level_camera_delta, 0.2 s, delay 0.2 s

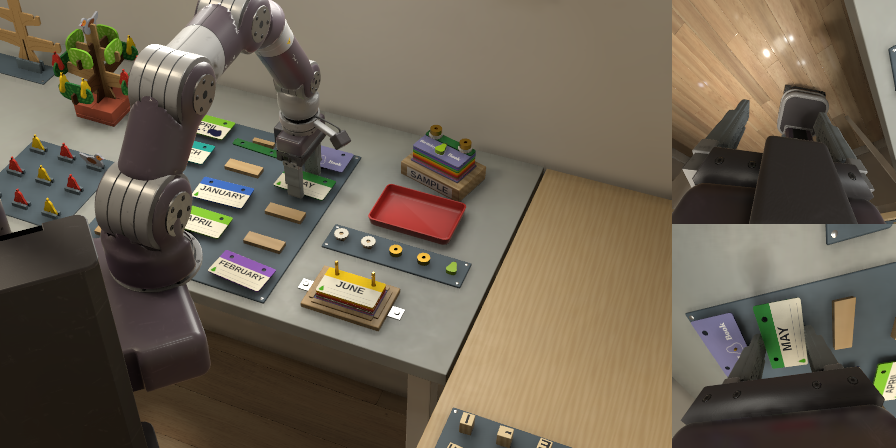R -90 1215 1408, 0 100 1, -45 1 -89, 55. L -814 1135 1231, 0 100 0, 94 0 35, 94. Base. Camera 1235, -2 69 73, 100 3 0

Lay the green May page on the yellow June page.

R505475485500500500495 L500500500500500500500 B500500500
